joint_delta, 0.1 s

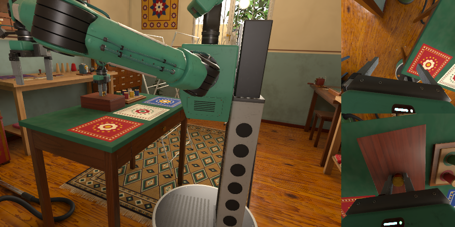R joints 92 35 -94 75 -87 87 -132, 713 -229 870, 0 0 -100, -14 -99 0, 29. L joints 117 50 -103 89 -74 99 -142, 618 353 1040, 0 0 -100, 0 -100 0, 110. Torso joints 518. Base. Camera 25 936 1148, 19 -94 -29, -98 -21 4

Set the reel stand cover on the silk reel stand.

R508500503501503509501490 L500501500501500500500500 B500500500
